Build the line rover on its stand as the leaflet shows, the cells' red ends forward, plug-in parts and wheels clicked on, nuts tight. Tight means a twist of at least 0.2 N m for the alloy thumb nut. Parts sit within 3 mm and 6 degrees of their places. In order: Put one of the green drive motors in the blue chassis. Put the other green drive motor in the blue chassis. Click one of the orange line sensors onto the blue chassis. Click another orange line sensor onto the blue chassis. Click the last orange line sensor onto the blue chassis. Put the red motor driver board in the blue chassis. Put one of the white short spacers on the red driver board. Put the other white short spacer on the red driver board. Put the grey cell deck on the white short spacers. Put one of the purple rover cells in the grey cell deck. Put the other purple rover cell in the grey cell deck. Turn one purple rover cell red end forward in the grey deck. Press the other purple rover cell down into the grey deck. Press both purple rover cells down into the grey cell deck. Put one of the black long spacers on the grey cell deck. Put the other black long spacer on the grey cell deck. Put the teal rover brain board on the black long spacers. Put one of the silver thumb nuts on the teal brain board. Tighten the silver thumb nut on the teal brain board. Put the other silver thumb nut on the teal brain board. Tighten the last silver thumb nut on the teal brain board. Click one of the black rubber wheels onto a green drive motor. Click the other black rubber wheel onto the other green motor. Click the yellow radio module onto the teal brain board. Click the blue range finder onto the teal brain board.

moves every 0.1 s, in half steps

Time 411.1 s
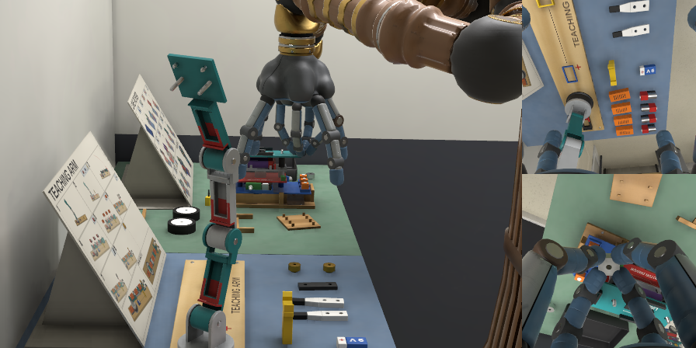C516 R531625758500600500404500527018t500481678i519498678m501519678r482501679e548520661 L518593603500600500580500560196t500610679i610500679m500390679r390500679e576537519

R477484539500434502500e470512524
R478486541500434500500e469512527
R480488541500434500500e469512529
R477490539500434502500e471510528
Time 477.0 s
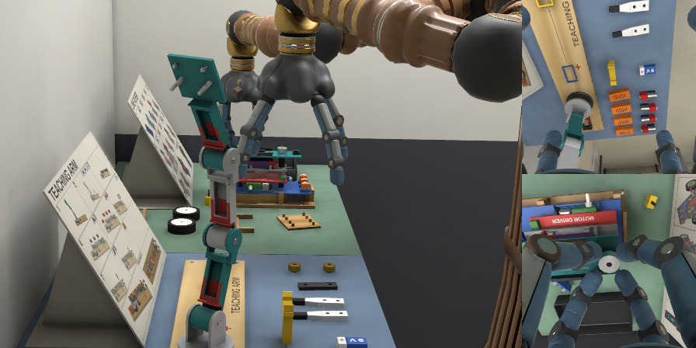C516 R494627775500600500428500570029t500475679i525500679m500524679r476500679e532550679 L518593603500600500580500560196t500610679i610500679m500390679r390500679e577537519

R502500502500408500500e502518502
R502500502500406500500
R500498502500406500500e501522506
R502500502500408500500
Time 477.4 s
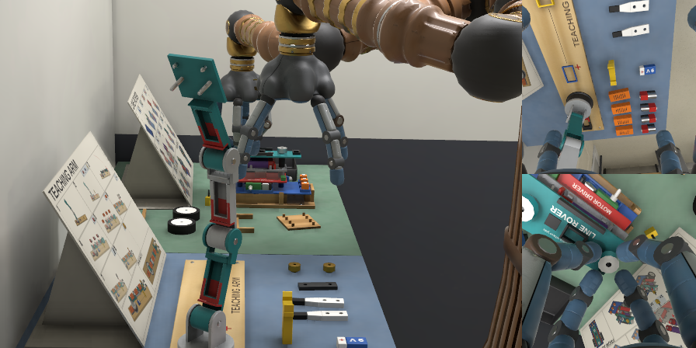C516 R494627775500600500400500505029t500475679i525500679m500524679r476500679e533554679 L518593603500600500580500560196t500610679i610500679m500390679r390500679e577537519

R503500504500408500500e503522504
R503500504500408500500
R502500502500408500500e503520504
R502500502500406500500
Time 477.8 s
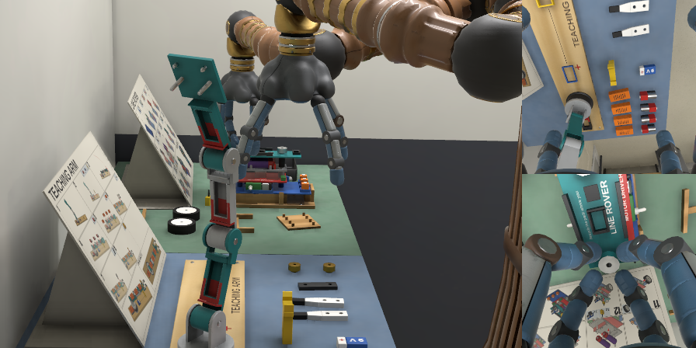C516 R494627775500600500422500438029t500475679i525500679m500524679r476500679e534559679 L518593603500600500580500560196t500610679i610500679m500390679r390500679e577537519

R502498502500406500500e503524505
R502500502500408500500
R502500502500408500500e505526505
R503500504500408500500
